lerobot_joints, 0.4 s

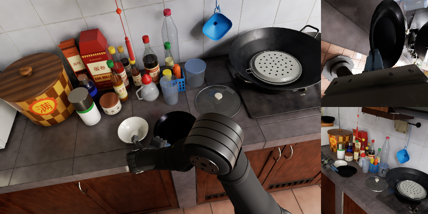R joints -55 32 103 -53 63 39, 404 273 927, 55 -46 -70, 53 -45 72, 3. Camera -93 244 1821, 63 3 -78, -12 -98 -13
{"j1.pos": -55.1, "j2.pos": 32.4, "j3.pos": 103.3, "j4.pos": -53.3, "j5.pos": 63.0, "j6.pos": 38.8, "grip.pos": 3}

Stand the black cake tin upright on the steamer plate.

{"j1.pos": -55.3, "j2.pos": 21.5, "j3.pos": 101.4, "j4.pos": -49.4, "j5.pos": 71.5, "j6.pos": 28.1, "grip.pos": 0}
